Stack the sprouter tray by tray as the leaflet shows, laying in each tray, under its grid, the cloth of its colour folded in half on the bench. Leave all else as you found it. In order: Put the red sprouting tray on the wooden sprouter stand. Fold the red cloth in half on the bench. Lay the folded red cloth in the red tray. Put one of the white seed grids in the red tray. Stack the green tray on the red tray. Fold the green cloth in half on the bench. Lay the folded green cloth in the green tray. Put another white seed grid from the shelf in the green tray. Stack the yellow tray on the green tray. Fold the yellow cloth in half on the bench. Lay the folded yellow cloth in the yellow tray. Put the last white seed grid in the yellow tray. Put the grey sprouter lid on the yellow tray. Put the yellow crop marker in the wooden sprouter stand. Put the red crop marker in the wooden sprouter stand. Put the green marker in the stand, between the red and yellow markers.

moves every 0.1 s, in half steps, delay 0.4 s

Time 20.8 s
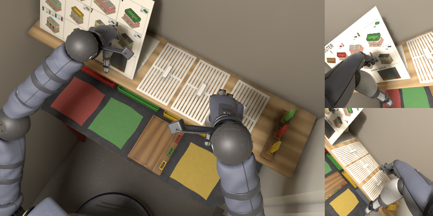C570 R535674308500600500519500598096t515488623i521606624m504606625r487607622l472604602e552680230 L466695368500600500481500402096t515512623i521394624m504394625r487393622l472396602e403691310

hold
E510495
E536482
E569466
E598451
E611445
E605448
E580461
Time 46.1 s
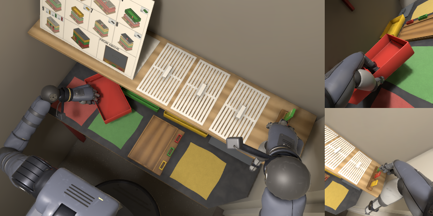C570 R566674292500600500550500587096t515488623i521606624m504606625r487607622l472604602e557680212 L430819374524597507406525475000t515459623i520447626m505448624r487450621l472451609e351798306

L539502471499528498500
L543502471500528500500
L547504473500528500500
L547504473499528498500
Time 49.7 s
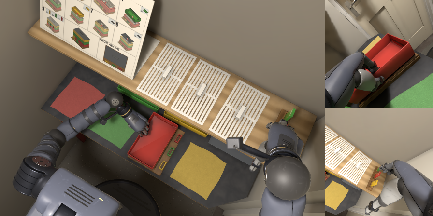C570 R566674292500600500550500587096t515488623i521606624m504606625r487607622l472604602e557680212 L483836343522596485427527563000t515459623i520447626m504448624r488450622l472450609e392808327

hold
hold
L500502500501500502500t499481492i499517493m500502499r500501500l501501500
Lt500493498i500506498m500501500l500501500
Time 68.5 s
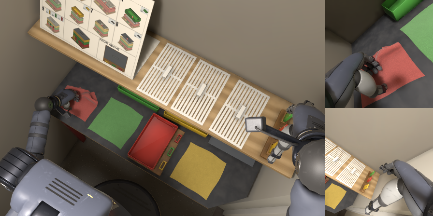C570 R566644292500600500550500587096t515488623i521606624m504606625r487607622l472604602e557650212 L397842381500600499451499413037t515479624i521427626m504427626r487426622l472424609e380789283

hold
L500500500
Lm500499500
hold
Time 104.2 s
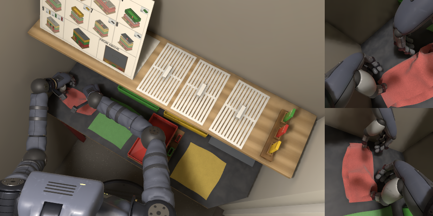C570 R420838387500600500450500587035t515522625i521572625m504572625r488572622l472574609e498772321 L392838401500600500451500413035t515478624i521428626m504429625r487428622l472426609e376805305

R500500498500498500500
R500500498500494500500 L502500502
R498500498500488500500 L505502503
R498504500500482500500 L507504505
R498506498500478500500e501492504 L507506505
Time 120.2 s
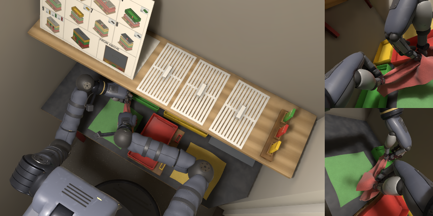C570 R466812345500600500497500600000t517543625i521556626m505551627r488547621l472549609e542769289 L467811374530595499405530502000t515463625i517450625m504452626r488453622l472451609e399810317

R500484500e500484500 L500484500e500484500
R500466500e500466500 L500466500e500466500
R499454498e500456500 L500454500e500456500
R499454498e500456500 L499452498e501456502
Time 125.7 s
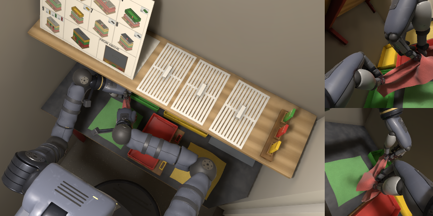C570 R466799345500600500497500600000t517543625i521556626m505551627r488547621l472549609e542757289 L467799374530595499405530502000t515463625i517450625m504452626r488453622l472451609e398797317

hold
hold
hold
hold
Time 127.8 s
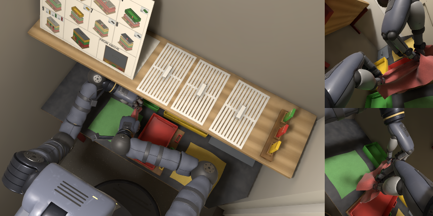C570 R470799336500600500513500599000t517543625i521556626m505551627r488547621l472549609e544760286 L481799362535593486414537534000t515463625i517450625m504452625r488453622l472451609e405795321

R518500487499504498500 L523500484499506498500e502494511
R508500493 L509500492499504498500
L502500499
hold
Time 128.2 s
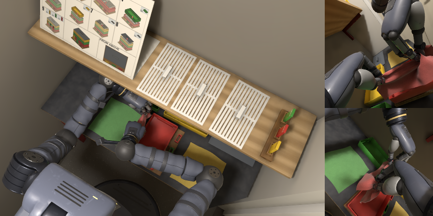C570 R476799331500600500519500598000t517543625i521556626m505551627r488547621l472549609e549761281 L489799355532593483418537543000t515462625i517450625m504452625r488453622l472451609e408794323

hold
hold
hold
hold
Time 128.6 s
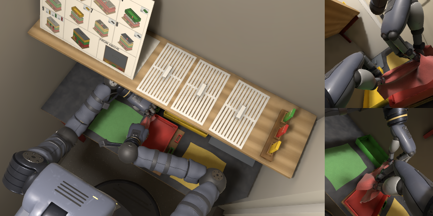C570 R479799329500600500520500598000t517543625i521556626m505551627r488547621l472549609e551761280 L492799353532593481420537546000t515462625i517450625m504452625r488453622l472451609e409793325

hold
hold
hold
hold
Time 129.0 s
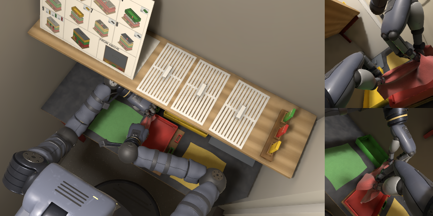C570 R479799329500600500520500598000t517543625i521556626m505551627r488547621l472549609e551761280 L493799353533593481420538546000t515462625i517450625m504452625r488453622l472451609e409793325

hold
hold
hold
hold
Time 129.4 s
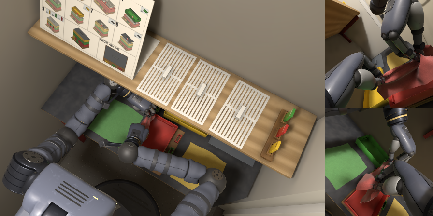C570 R479799329501600500520500598000t517543625i521556626m505551627r488547621l472549609e551761280 L493799353533593481420538546000t515462625i517450625m504452625r488453622l472451609e409793325

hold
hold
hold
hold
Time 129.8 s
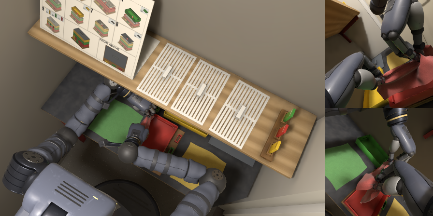C570 R479799329501600500520500598000t517543625i521556626m505551627r488547621l472549609e551761280 L493799353533593481420538546000t515462625i517450625m504452625r488453622l472451609e409793325

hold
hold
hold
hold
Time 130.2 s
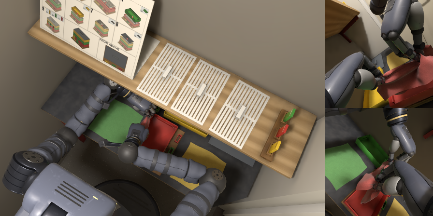C570 R479799329501600500520500598000t517543625i521556626m505551627r488547621l472549609e551761280 L493799353533593481420538546000t515462625i517450625m504452625r488453622l472451609e409793325

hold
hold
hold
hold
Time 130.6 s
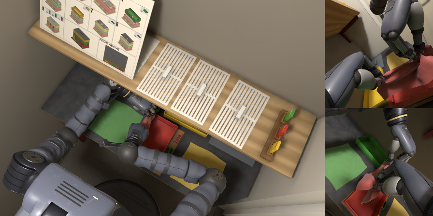C570 R479799329500600500520500598000t517543625i521556626m505551627r488547621l472549609e551761280 L493799353533593481420538546000t516462625i517450625m504452625r488453622l472451609e409793325

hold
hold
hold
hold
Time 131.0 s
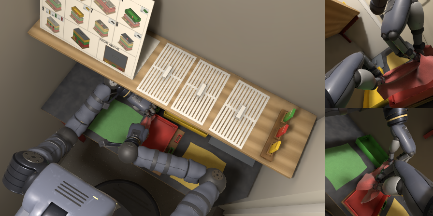C570 R479799329500600500520500598000t517543625i521556626m505551627r488547621l472549609e551761280 L493799353533593481420538546000t516462625i517450625m504452625r488453622l472451609e409793325

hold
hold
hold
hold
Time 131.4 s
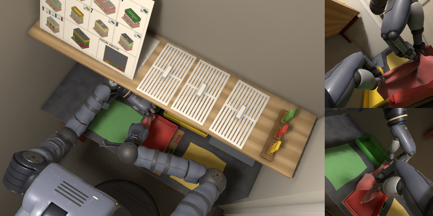C570 R479799329501600500520500598000t517543625i521556626m505551627r488547621l472549609e551761280 L493799353533593481420538546000t516462625i517450625m504452625r488453622l472451609e409793325

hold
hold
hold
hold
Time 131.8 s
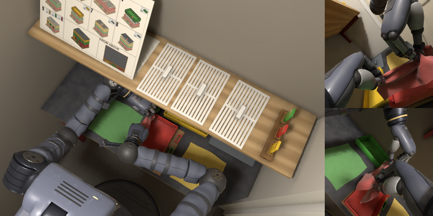C570 R479799329501600500520500598000t517543625i521556626m505551627r488547621l472549609e551761280 L493799353533593481420538546000t516462625i517450625m504452625r488453622l472451609e409793325

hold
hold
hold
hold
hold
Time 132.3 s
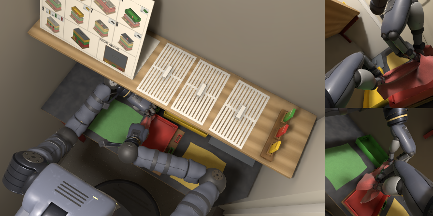C570 R479799329501600500520500598000t517543625i521556626m505551627r488547621l472549609e551761280 L493799353533593481420538546000t516462625i517450625m504452625r488453622l472451609e409793325

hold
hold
R498506501 L498506501
R495512503 L495512503501500502500
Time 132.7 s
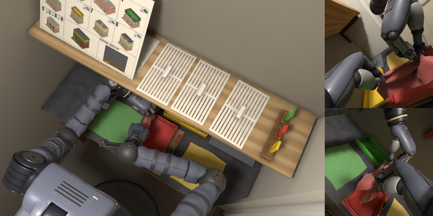C570 R479799329501600500520500598000t517543625i521556626m505551627r488547621l472549609e551761280 L493799353533593481420538546000t516462625i517450625m504452625r488453622l472451609e409793325

R491520508 L492520507
R489526509501500502500 L491526508501500502500
R491530505e495508499 L491530505502500503500
R495530503 L495532503
R497528502 L498530501504500502500
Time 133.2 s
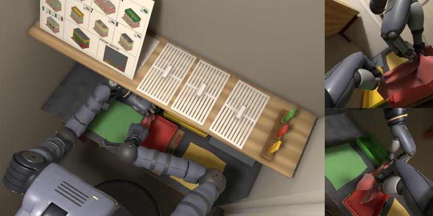C570 R478800329501600500520500598000t517543625i521556626m505551627r488547621l472549609e550761280 L492800354532593481419537546000t516462625i517450625m504452625r488453622l472451609e408793325

R500532500498500501500 L500530500
R503530498 L503530498502500503500
R509530495 L509530495502500503500
R512528493 L514528492502500503500
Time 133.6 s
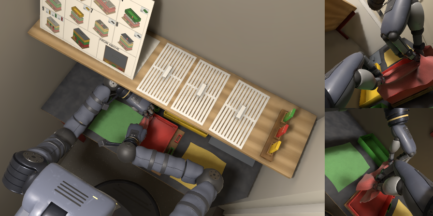C570 R477806331500600500520500598000t517543625i521556626m505551627r488547621l472549609e549763280 L490806355530594482419535546000t516462625i517450625m504452625r488453622l472451609e407794324

R516528491 L516528491502500503500
R515526489 L516526491502500503500
R516526491 L516524491503500505500
R517524490e514502485 L517524490503500505500
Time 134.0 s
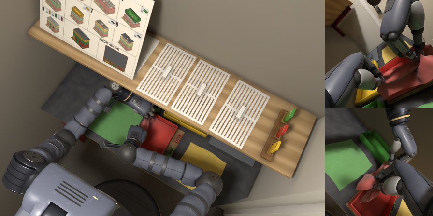C570 R477813330499600499520501598000t517543625i521556626m505551627r488547621l472549609e549766277 L491813355528595484418533547000t516462625i517450625m504452625r488453622l472451609e407794323

R519524489e514500485 L521522488505500504500e505498501
R521520488e515500482 L521520488505500504500e498494508
R518520487 L519520489502500503500e502494508
R515516489 L517516490502500503500
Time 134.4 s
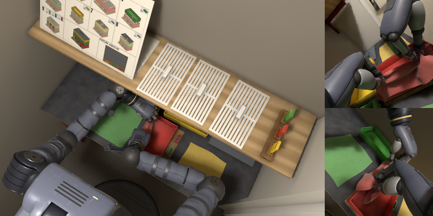C570 R480819329500600500520500598000t517543625i521556626m505551627r488547621l472549609e551768273 L494819353525596485417529548000t516462625i517450625m504452625r488453622l472451609e408795321

R512510493 L514510492
hold
R503502498
hold
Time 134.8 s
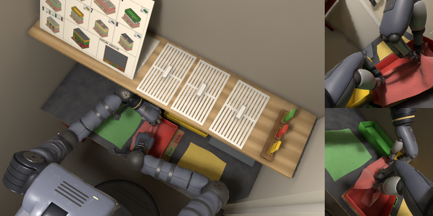C570 R485824326499600500520501598000t517543625i521556626m505551627r488547621l472549609e554768269 L498824350522597488416525548000t516462625i517450625m504452625r488453622l472451609e409794322

L500500500
hold
L502500499
R503502498 L505502497501500502500
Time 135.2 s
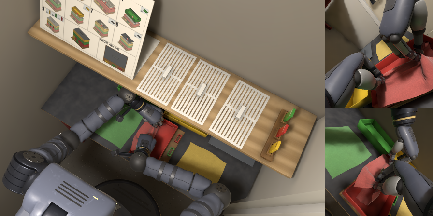C570 R486825325499600500520500598000t517543625i521556626m505551627r488547621l472549609e556769268 L500825349521597488416524549000t516462625i517450625m504452625r488453622l472451609e410794322

R507506496 L509506495502500503500e501496509
R513510490 L514510492501500506500e501494513
R516514488502500499500 L517512490501498506500e503492512
R519516489 L521514488503498505500e507494508
R519514489 L521514488503500505500e509494508
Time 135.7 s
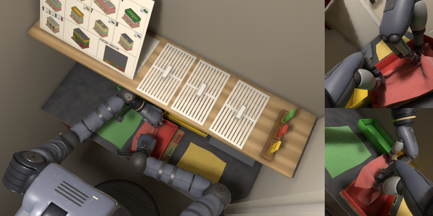C570 R487825325500600500520500598000t517543625i521556626m505551627r488547621l472549609e556769267 L500825349521597489416524549000t516462625i517450625m504452625r488453622l472451609e411794322

R519514489 L521514488503500505500e510494510
R519514489 L519514489503500505500e509494508
R514512492 L514510492503500505500
R510508494 L510508494
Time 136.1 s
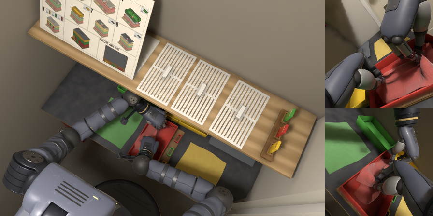C570 R490828323500600500520500598000t517543625i521556626m505551627r488547621l472549609e558769264 L504828347517598490415519548000t516462625i517450625m504452625r488453622l472451609e411793324

R505504497
L502502499
hold
hold
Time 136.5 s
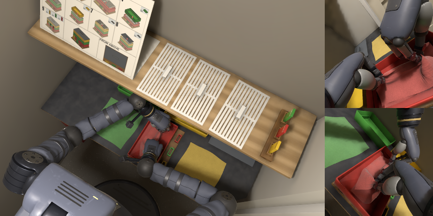C570 R494831321500600500520500598000t517543625i521556626m505551627r488547621l472549609e561769260 L508831345513599492414515549000t516462625i517450625m504452625r488453622l472451609e414792326

R499502498498500497500 L499502498503500501500
R499504498496500493500 L501504497502500503500
R500508500494500490500 L502508499502500503500
R498510501493500488500 L502510499502500503500
R500510500493500488500 L502510499503502505500
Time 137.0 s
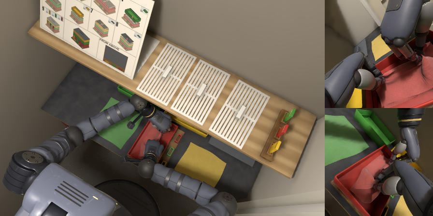C570 R494831321500600500520500598000t517543625i521556626m505551627r488547621l472549609e561769260 L508832345512599492414515549000t516462625i517450625m504452625r488453622l472451609e415792326

R500510500493500488500 L502510499
R500512500492500486500 L502510499504500502500
R497510499492500486500 L502510499505500504500
R500508500494500490500e484498521 L502508499
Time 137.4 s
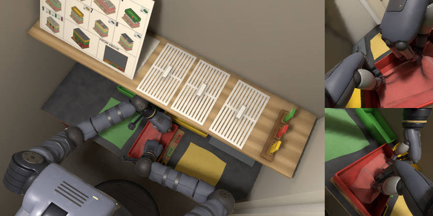C570 R495833320507600496521502598000t517543625i521556626m505551627r488547621l472549609e558770263 L509833345510599494413512549000t516462625i517450625m504452625r488453622l472451609e415792326

R500506500496500493500 L502506499501500502500
R500504500498500497500 L502502499501500502500
R499502498499500498500 L500500500
hold
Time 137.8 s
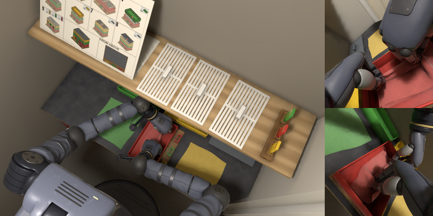C570 R495835320516598491521506598000t517543625i521556626m505551627r488547621l472549609e555771267 L509835344507600496414508550000t516462625i517450625m504452625r488453622l472451609e416792326

hold
Rt501525490m500490495 Ll500499500
R500500500t500515494i499491496m499496497r499505501l499505501 Lt501483493i503508497m500499498r499495500l499495501
Rt499497498i499503498m499509499r499511501l499513501 Lt500499498i503495500m500488500r499490500l498488501
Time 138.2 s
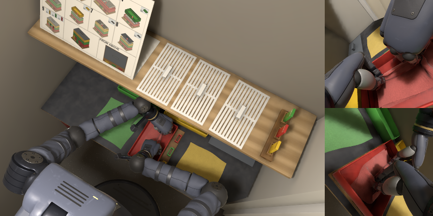C570 R495836320520597489521507598000t517543625i521556626m505551627r488547621l472549609e553770269 L509836344506600497414506550000t516462625i517450625m504452625r488453622l472451609e417791326

Rt498485499i500511499m500516498r500515501l500519500 Lt499511499i502485500m500481501r499478502l499483500
Rt498482499i500511499m501516499r500516500 Lt498513499i502483499m500485500r500484501l500486500
Rt499484500l501508499 Lt499513500i502485499m500489500r501489499
Rt500493500m500504500l501504500 Lt500506500i501494500m500496500l501495500
Rl501502500 Lt500501500r500499499
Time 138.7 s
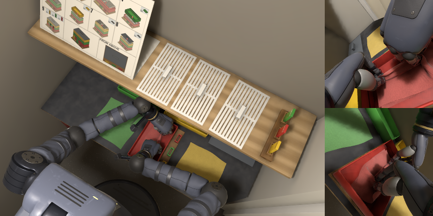C570 R495836320520597489521507598000t516543624i521558625m504554626r487554622l471557610e553770269 L509836344506600497414506550000t516462624i520447626m504446624r487446622l471444610e417791326

hold
hold
hold
Rt500504499r501496500l500496500
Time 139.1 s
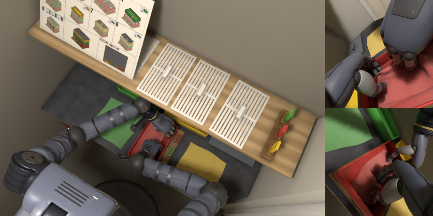C570 R495836320520597489521507598027t515526624i521568625m504567625r487567622l472569609e553770269 L509836344506600497414506550028t515474624i521432625m504433625r488432622l472432610e417791326

Rt501508499i500498500m500499500
Rt501510498i500497500m500498500
R500498500 L500498500
R500490500t499494501i500501500m500501500r500504500l500504500 L500490500
R500480500i500502501 L500480500
R500470500 L500470500
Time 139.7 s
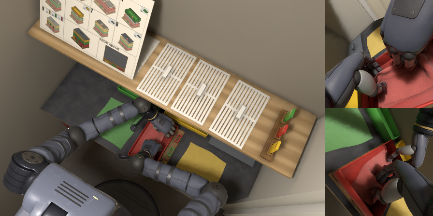C570 R495836320520597489521507598022t515531623i521567625m504567625r488564622l473566609e553770269 L509836344506600497414506550027t515474624i521432625m504432625r487432622l472431610e417791326

R498462501 L497462499497498499500
R501458502 L492458502
R500458500 L487460505498500497500
R499464498e508482509 L481464511
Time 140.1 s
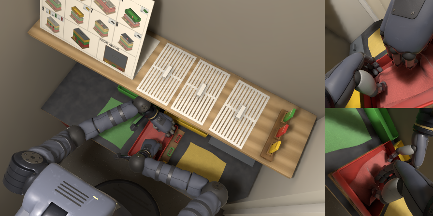C570 R495833320520597489521507597024t515528624i521567625m504567625r488567622l473569609e554770269 L509833344506600497414506550027t515474624i521432625m504432625r487432622l472431610e417791326

R499470498 L473470513498500497500
R499478498 L476478514
R499486498 L482486508
L491494505
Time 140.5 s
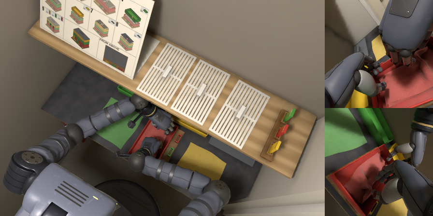C570 R495825320520597489521507598026t515526624i521567626m504568625r488568622l473570609e555767270 L507825345508600496413509549027t515474624i521432625m504432625r487432622l472431610e415790328

L497498502
hold
hold
R496492500501496502500t500496500i500504499m500503500r500504500l500504500 L491498505500494500500t500504500i500496500m500496500r500496500l500495500
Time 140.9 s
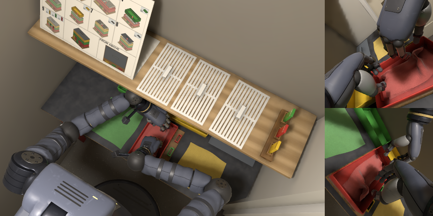C570 R495821320520597489521507598026t515526624i521567626m504568625r488568622l473570609e556765271 L503820348509599495413510549027t515474624i521432625m504432625r487432622l472431610e411790330

R491482501501490506500 L481496511500486500500
R487472501502484508500i500503500 L469494518499476503500
R483464503504480507500 L461494525499470503500
R481458504505478509500 L458494527501466502500
R481454504503476510500e519468501 L460494528501466502500
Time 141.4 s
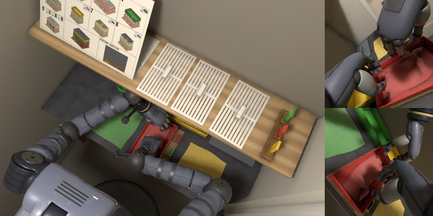C570 R495820320519597489520507598027t515526624i521568626m504568625r488569622l473571609e556764271 L502820348509600495413510548028t515474624i521432625m504432625r487431622l472430610e410790330

R480450502503476510500 L462494527499468503500
R483446503503476510500 L463496528499466503500
R483446503503476510500 L465498527502466503500
R483444503503478510500 L465498527502468503500
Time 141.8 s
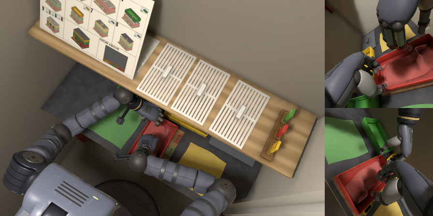C570 R492814320516599493508505600033t515523624i521571626m504571625r488572622l473574609e559761271 L495819352508600497406509532034t515478624i521428625m504428625r487428622l472426610e401791328

R481442504502478511500 L465500527499468503500
R481438504501476509500e513458506 L466500529499466503500
R480432505498474508500e513450511 L469500530500466504500
R480428505496474509500 L469502530500466504500
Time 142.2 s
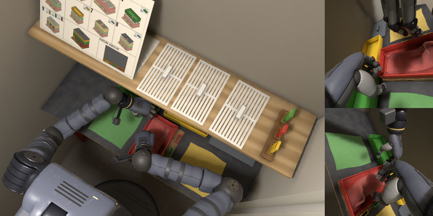C570 R487802321509600499488502599033t515523624i521571626m504571625r488572622l473574609e563754271 L486818359507600499400507504035t515478624i521428625m504428625r487428622l472426610e393792325

R481424507496474509500 L469504530499468503500
R482420506496474509500 L470504529499468503500
R483418503496476509500 L473504529498466504500
R486416504496476509500 L477504527498466504500
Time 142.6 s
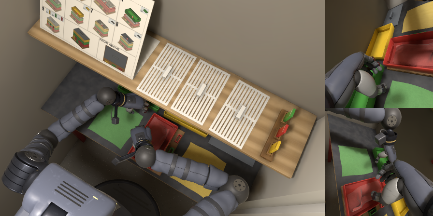C570 R482788322502600500470501595033t515523624i521571626m504571625r488572622l473574609e566745272 L479818365505600500402505479035t515478624i521428625m504428625r487428622l472426610e388793322

R493414504495474507500 L480504525499468503500
R499412503497474506500 L484502523501470502500
R503410505496476505500 L486502524501474502500
R505408509496478505500 L487502526501476502500
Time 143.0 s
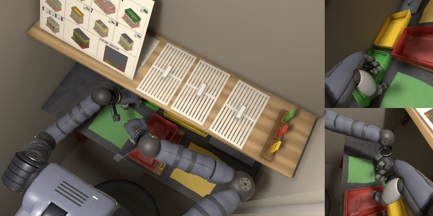C570 R478771323496600497452501588033t515523624i521571626m504571625r488572622l473574609e567736274 L472819372502600500411502455035t515478624i521428625m504428625r487428622l472426610e387794319

R505408513496478505500 L489504525501478502500e516508491
R507408517494478506500 L490504522500478500500
R513412522493476504500 L491504517500474500500
R517418529495474503500 L492502514500474500500
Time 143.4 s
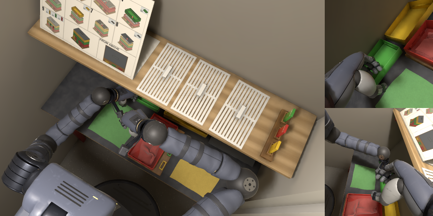C570 R478752324492599493437500577033t515523624i521571626m504571625r488572622l473574609e567727276 L468820377501600500423501436035t515478624i521428625m504428625r487428622l472426610e388795317

R528436544500478500500 L496502509500482500500
R540454558507482496500e483474514 L499500505501490502500
R548470567509486495500
R553480571509490495500
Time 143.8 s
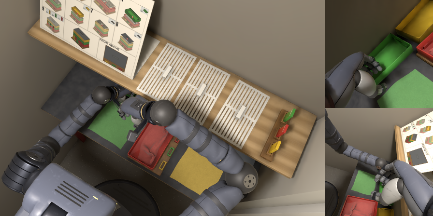C570 R479732327490599488424501565033t515523624i521571626m504571625r488572622l473574609e564719279 L466820382501600500435500424035t515478624i521428625m504428625r487428622l472426610e391797316

R555490575509492495500
R554496577509494495500
R551502577509496495500
R550506578507498496500
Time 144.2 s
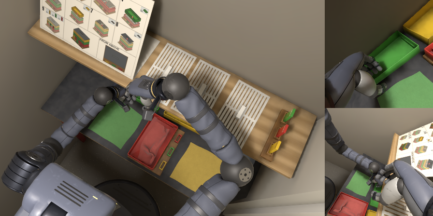C570 R487721339494599489416500554033t515523624i521571626m504571625r488572622l473574609e559713284 L465821384500600500443500418035t515478624i521428625m504428625r487428622l472426610e393797315

R550512578507500496500e468486521
R548516574507502496500e466482522
R538516561505502497500
R527514542502500496500
